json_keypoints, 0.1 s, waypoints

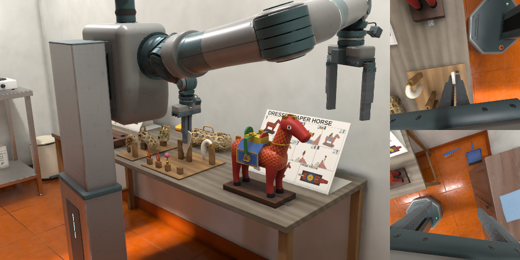R 382 -577 1174, 0 0 -100, -29 -96 0, 128. L 428 263 897, -1 7 -100, -99 -13 0, 6. Base. Camera -554 -1248 1427, 54 80 -26, 82 -57 -4
{"right": {"points": [382.1, -576.8, 1294.0, 404.1, -506.1, 1174.0, 360.6, -647.6, 1174.0]}, "left": {"points": [428.9, 254.7, 1016.3, 415.3, 261.3, 896.6, 440.9, 264.6, 896.6]}, "base": [0.0, 0.0, 0.000]}

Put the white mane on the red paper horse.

{"right": {"points": [382.7, -576.6, 1293.4, 403.6, -505.6, 1173.3, 362.2, -647.7, 1173.4]}, "left": {"points": [443.5, 203.6, 1062.6, 430.0, 211.4, 942.8, 456.9, 214.8, 943.1]}, "base": [0.0, -0.5, 0.000]}
